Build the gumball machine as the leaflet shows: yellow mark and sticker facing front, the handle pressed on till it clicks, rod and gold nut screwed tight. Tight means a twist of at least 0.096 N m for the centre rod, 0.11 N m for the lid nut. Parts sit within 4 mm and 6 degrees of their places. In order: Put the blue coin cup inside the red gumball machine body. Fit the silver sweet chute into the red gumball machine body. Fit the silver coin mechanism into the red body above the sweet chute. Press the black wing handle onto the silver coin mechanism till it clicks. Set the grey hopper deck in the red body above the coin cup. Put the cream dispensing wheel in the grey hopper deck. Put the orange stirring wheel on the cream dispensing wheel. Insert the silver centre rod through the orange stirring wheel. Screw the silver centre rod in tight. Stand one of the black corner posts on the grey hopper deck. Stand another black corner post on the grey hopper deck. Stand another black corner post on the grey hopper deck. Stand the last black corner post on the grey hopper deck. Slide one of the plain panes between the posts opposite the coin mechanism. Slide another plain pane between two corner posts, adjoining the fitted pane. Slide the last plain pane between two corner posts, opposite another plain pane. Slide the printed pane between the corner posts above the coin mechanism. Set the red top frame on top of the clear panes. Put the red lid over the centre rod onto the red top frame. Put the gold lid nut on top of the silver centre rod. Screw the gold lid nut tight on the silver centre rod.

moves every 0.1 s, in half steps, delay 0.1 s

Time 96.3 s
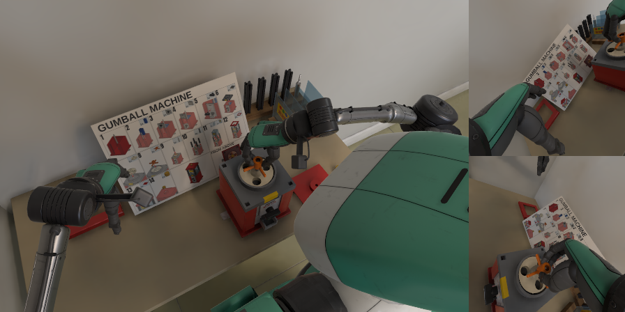C556 R518671364496600502405495532015t516532623i524562624m505563625r490543556l478542551e620652381 L445650326500600501510501400096t515516621i521392623m504390623r487389619l472392600e443632224

R501504499
R501508499
R501512499499502501500
R500514500
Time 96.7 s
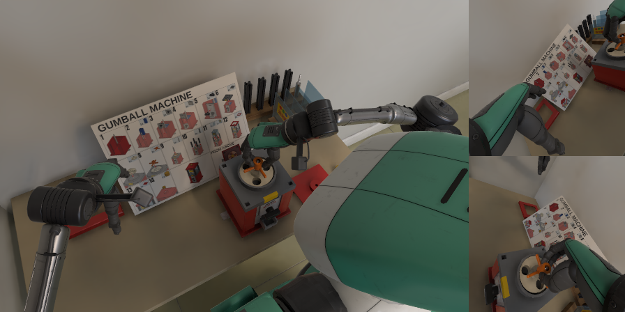C556 R518672364496600501405495532015t515532623i524562624m505563625r490543556l478542551e620652381 L445650326500600501510501400096t515516621i521392623m504390623r487389619l472392600e443632224

R500514500
R500512500
R500508500
R500504500
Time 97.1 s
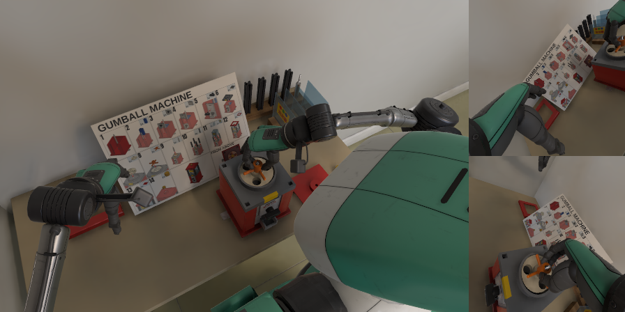C556 R518675364495600501406495533015t515532623i524562624m505563625r490543556l478542551e621653380 L445650326500600501510501400096t515516621i521392623m504390623r487389619l472392600e443632224

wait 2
R500502500t500508498i499496499m500496498
R500504500t500499500i500499500m500499500
Ri500501500m500501500
R500502500t500499500i500502500m500502500
R501494499t500499500i500503500m500502500
R501482501t500498500i500503500m500503500
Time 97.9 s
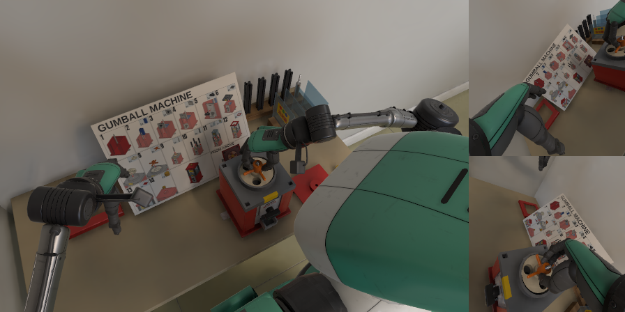C556 R518675364495600501406495533019t515530623i524563625m505565624r490543556l478542551e621654380 L445650326500600501510501400096t515516621i521392623m504390623r487389619l472392600e443632224

R504470510500504500500t500494500i500505500m500506500r500499504l500499501
R510464521500508500500t500494501i500505501l501498505
R518464544500516500500m501503501r500498507l500499504
R526468567497524500500l500499503e525474497
